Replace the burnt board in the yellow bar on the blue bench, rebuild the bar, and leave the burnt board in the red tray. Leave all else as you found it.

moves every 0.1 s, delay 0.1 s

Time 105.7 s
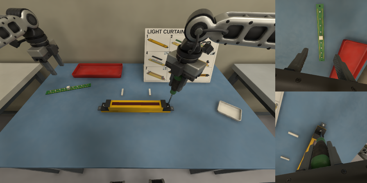C549 R537576323500600500577500436029e602519291 L400582362500600500502500600063e395531290 E498549

R501501500500442500500e500501500
R501500501500446500500
R501498501500468500500
R501496500500491500500
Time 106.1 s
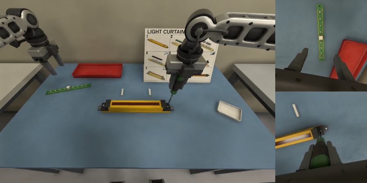C549 R537576323500600500600500502029e602520291 L400582362500600500502500600063e395531290 E498549

R500495500
R499496500500505500500
R499498500500525500500
R499499500500546500500
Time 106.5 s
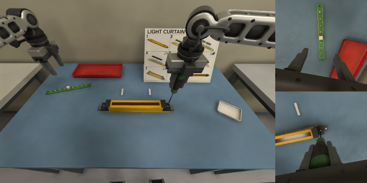C549 R537575323500600500599500486029e602519291 L400582362500600500502500600063e395531290 E498549

R499500500500555500500e499495500
R499500500500557500500
R499500500500557500500
R500500500500557500500
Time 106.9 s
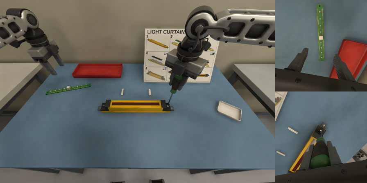C549 R537575323500600500546500411029e602518291 L400582362500600500502500600063e395531290 E498549

R500499500500557500500e498495500
R500499500500557500500
R499500501500557500500
R499500501500557500500
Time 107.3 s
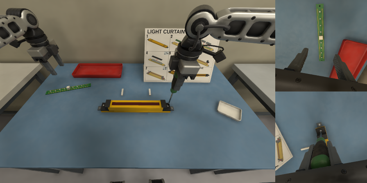C549 R537575323500600500473500404029e601516291 L400582362500600500502500600063e395531290 E498549

R500500501500557500500e498494500
R500500501500557499500
R500499501500557499500
R500500501500557500500
